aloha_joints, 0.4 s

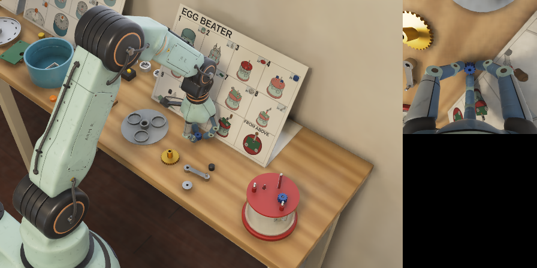R joints 1 22 110 0 39 -2, 440 -12 18, 0 -1 -100, 100 2 0, 25, tips 0 -20 147, 18 10 147, -18 11 147. Torso joints 249. Base. Camera -312 -646 1170, 50 41 -76, 64 -77 0
[0.024, 0.378, 1.926, -0.004, 0.676, -0.036, 0.18, 0.000, -0.020, 0.147, 0.018, 0.010, 0.147, -0.018, 0.011, 0.147, 0.249, 0.000, 0.000, 0.000]

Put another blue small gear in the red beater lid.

[0.025, 0.380, 1.930, -0.004, 0.668, -0.038, 0.01, 0.000, -0.009, 0.144, 0.006, 0.003, 0.142, -0.006, 0.003, 0.142, 0.249, 0.000, 0.000, 0.000]
